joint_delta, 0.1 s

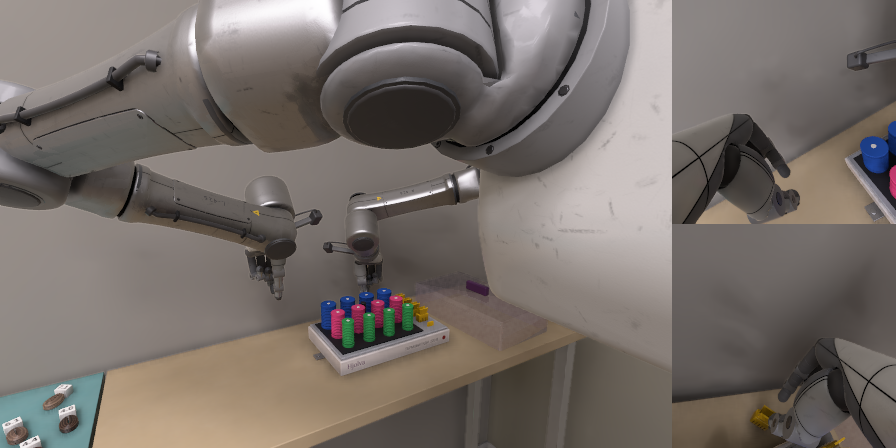R joints 67 24 -75 65 -145 82 -78, 717 -97 67, 3 -3 -100, 76 -65 4, 7, tips 16 34 134, 17 67 135, 7 47 80, -11 43 71. L joints 64 60 -90 120 28 -62 100, 621 180 166, -1 -9 -100, -100 -4 1, 7, tips 16 -34 134, 17 -68 135, 7 -47 80, -11 -43 71. Torso joints 826. Base. Camera -109 379 466, 88 -42 -21, -43 -90 -2

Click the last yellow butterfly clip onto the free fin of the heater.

R498499499499498500504499t500500500i500500500m500500500r500500499 L500500500500501500500501t500500500i500500500m500500500r500500500 B500500500
